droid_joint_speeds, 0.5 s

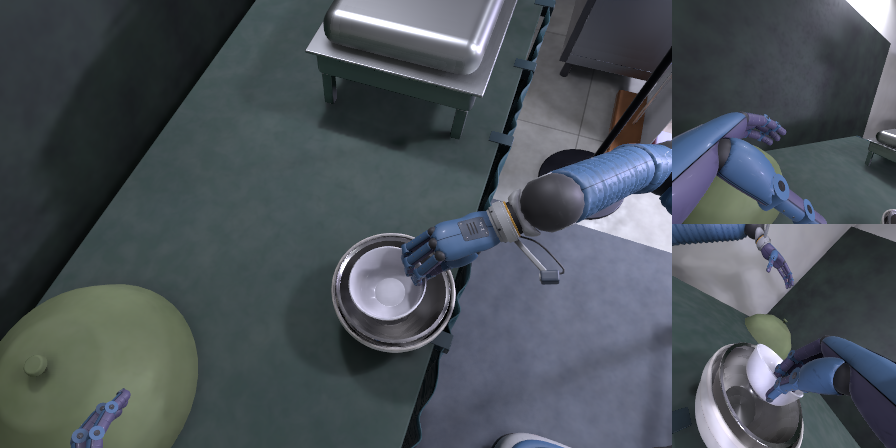R joints 44 60 -20 135 61 -59 23, 629 -242 941, 37 27 -89, 73 51 46, 1, tips 15 33 144, 23 50 142, 6 50 142, -10 56 137. L joints 64 23 -14 99 69 -69 42, 839 125 1108, 7 -86 -50, -94 11 -31, 116, tips 15 27 139, 23 -111 142, 6 -111 142, -11 -111 137. Torso joints 218. Camera 611 72 1702, 23 -41 -88, -92 -38 -6

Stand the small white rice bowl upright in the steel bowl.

[-0.18, 0.02, -0.02, -0.01, -0.09, 0.15, -0.07, 1.00, 0.001, -0.007, 0.002, 0.000, 0.004, 0.002, 0.000, 0.003, 0.002, 0.000, 0.000, 0.000, 0.00, 0.00, 0.00, 0.00, 0.00, 0.00, 0.00, 0.00, 0.000, 0.000, 0.000, 0.000, 0.000, 0.000, 0.000, 0.000, 0.000, 0.000, 0.000, 0.000, 0.000]
